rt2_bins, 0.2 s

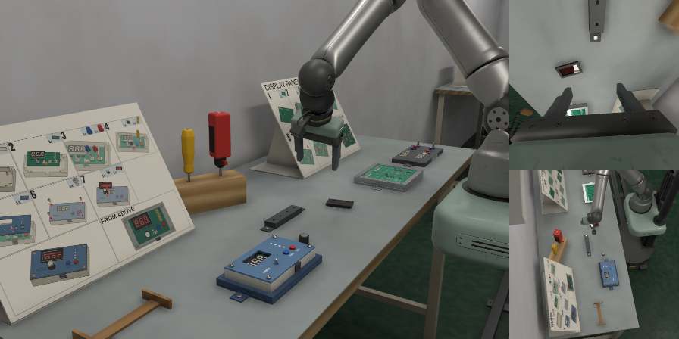R 428 120 116, 16 -38 -91, 99 12 13, 79. Base. Camera -90 1128 422, 55 -79 -28, -82 -57 0

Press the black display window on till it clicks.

0 104 119 106 95 136 140 72 128 128 128
